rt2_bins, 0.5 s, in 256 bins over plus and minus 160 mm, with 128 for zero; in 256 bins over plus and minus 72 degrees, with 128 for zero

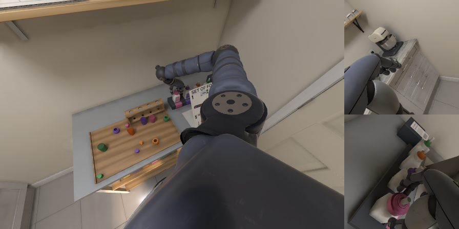R 421 -562 126, 0 0 -100, -41 -91 0, 50, tips 15 14 124, 24 79 126, 6 79 125, -10 40 65, -21 39 59. L 429 420 386, 32 11 -94, -88 -32 -34, 96, tips 15 12 123, 21 -106 124, 4 -106 125, -13 -107 122, -28 -104 102. Base. Head -54 55. Camera 92 -58 702, 34 -46 -82, -81 -59 0

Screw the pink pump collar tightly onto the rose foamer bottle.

0 129 128 128 128 127 226 122 128 128 128 128 128 128 128 128 128 128 128 128 128 128 128 128 128 128 128 128 128 0 128 128 128 128 128 128 128 128 128 128 128 128 128 128 128 128 128 128 128 128
